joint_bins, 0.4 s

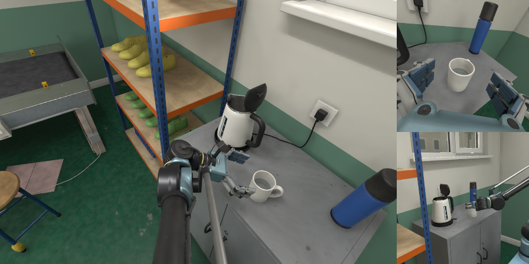R joints -55 -9 117 -70 93 -88, 685 196 121, 74 -58 -35, -62 -78 0, 120. Camera 302 12 704, 44 54 -71, 80 -60 5

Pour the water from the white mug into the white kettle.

144 140 157 127 111 122 233
